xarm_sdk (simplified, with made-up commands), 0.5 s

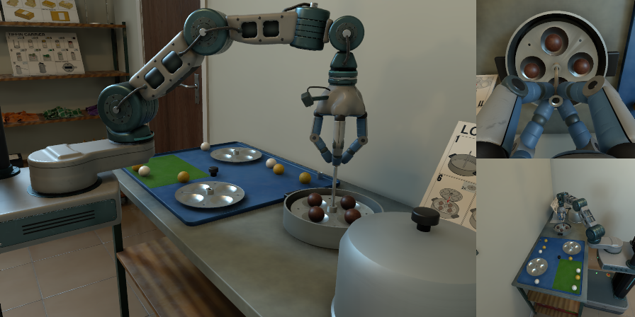R 573 -337 996, 0 -1 -100, 74 67 0, 12, tips 0 -16 157, 16 0 157, 0 16 157, -15 0 157. Base. Camera -79 -905 1243, 54 79 -29, 83 -56 1
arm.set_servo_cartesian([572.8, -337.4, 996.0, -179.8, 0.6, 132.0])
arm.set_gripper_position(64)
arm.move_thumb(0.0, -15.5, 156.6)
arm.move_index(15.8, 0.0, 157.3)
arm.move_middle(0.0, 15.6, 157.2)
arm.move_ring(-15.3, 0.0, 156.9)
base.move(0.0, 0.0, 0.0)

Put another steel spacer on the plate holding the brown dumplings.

arm.set_servo_cartesian([573.6, -336.6, 945.8, -180.2, 0.1, 131.5])
arm.set_gripper_position(1)
arm.move_thumb(0.0, -5.6, 151.9)
arm.move_index(-1.2, -1.0, 148.3)
arm.move_middle(1.0, -0.5, 149.0)
arm.move_ring(-0.3, -1.0, 148.9)
